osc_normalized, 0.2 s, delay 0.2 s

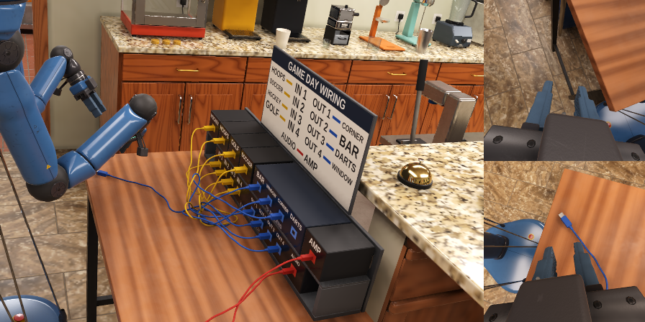R 384 93 934, -21 53 -82, 89 45 6, 28. L 381 443 913, 54 -29 -79, -47 -88 0, 34. Base. Camera 124 -1350 1662, 38 81 -44, 92 -36 14

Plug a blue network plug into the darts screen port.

[-0.027, 0.132, -0.021, -0.013, -0.108, 0.201, 0.41, 0.000, 0.000, 0.000, 0.000, 0.000, 0.000, 0.28, 0.000, 0.000, 0.000]
